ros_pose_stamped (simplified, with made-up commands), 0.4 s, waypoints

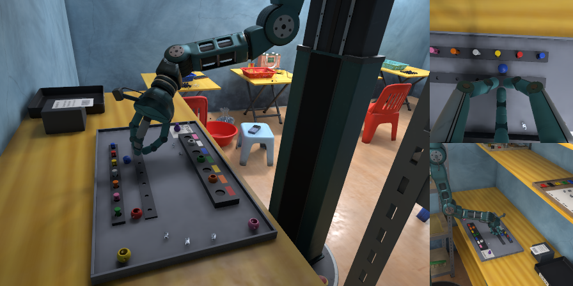R 483 -78 48, 37 -6 -93, -61 -77 -19, 10, tips 0 -15 151, 11 6 151, -11 6 150. Base. Camera 671 536 394, -50 -74 -46, -84 54 5
pose: {position: {x: 0.4833, y: -0.0775, z: 0.0481}, orientation: {x: -0.922, y: 0.335, z: -0.189, w: 0.035}}
gripper: {position: 0.0099}
thumb: {thumb_x: 0.0000, thumb_y: -0.0145, thumb_z: 0.1512}
index: {index_x: 0.0111, index_y: 0.0064, index_z: 0.1506}
middle: {middle_x: -0.0107, middle_y: 0.0062, middle_z: 0.1503}
base: {forward: 0.0000, left: 0.0000, turn_left: 0.000}

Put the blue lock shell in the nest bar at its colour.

pose: {position: {x: 0.4749, y: -0.0722, z: 0.0521}, orientation: {x: -0.931, y: 0.338, z: -0.139, w: 0.024}}
gripper: {position: 0.0064}
thumb: {thumb_x: 0.0000, thumb_y: -0.0111, thumb_z: 0.1526}
index: {index_x: 0.0092, index_y: 0.0057, index_z: 0.1528}
middle: {middle_x: -0.0098, middle_y: 0.0062, middle_z: 0.1524}
base: {forward: -0.0001, left: 0.0000, turn_left: 0.000}
